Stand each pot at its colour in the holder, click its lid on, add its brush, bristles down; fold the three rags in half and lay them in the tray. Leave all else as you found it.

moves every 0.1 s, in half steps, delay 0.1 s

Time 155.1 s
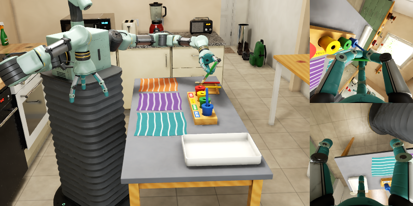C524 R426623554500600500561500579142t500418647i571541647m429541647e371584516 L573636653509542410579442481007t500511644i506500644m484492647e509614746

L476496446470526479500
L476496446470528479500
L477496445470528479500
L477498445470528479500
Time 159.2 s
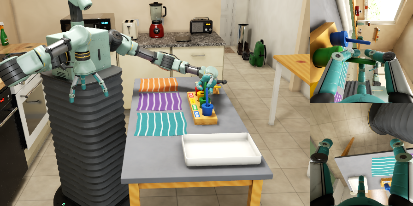C524 R426623554500600500561500579142t500418647i571541647m429541647e370584516 L563651628475500403548413488030t500523646i518491645m477487647e515639716

Lt500504501i505496501m500499500
hold
Lt500501500
Li501499500
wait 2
L499492511
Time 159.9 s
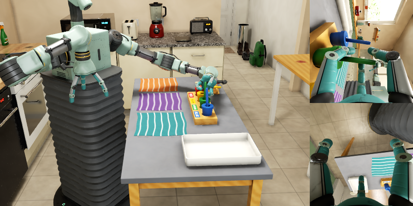C524 R426623554500600500561500579142t500418647i571541647m429541647e370584516 L563651628475500403548413488037t500527647i523487646m477487647e515639716

L502488523
L507480540
L509476554t500499500m501500500
L511474563t500496499i496502499m505503499
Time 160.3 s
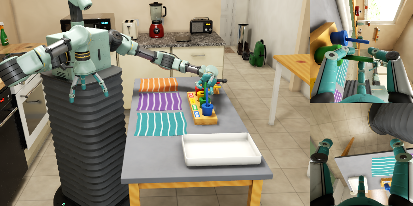C524 R426623554500600500561500579142t500418647i571541647m429541647e370584516 L564649633475500403548413488037t500527647i523487646m477487647e515638719

L512474564503498503500t500498500i498501500m501501500
L510480556510492508500t500496498i495502498m505503498
L508484547518484514500t500501500i500499500m499499500
L506488543523478517500i501499501
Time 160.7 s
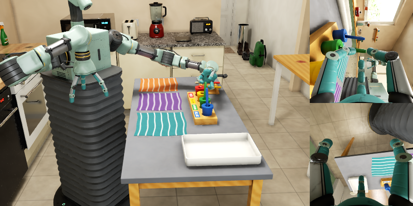C524 R426623554500600500561500579142t500418647i571541647m429541647e370584516 L567646643478503403551415486029t500523646i520488645m481489646e514634726

L506488543527474518500
L508490544529472520500
L509490546530472521500
L509492546530472521500
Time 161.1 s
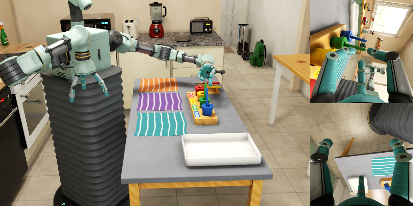C524 R426623554500600500561500579142t500418647i571541647m429541647e370584516 L569645650491517402562424482034t500525646i522487647m479487646e510627739

L511492544530472521500
L511492544530472521500
L511492544530472521500
L511490544530472521500
